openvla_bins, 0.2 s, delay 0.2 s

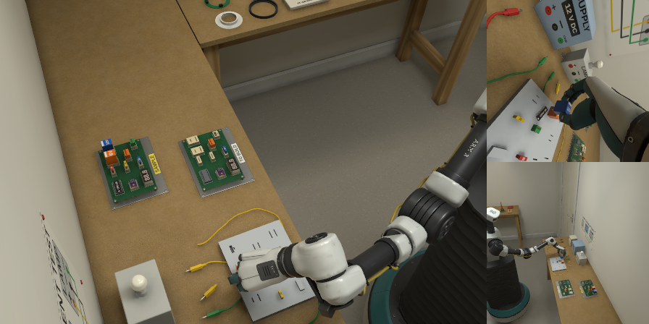R 15 240 1138, -20 12 97, -92 31 -23, 22, tips 15 27 124, 25 63 125, 7 65 125, -10 41 58, -21 40 53. Base. Camera 1140, -1 -60 -80

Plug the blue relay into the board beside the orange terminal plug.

115 99 147 128 128 128 19 128 128 128 128 128 128 128 128 128 128 128 128 128 128 128 128 128 128
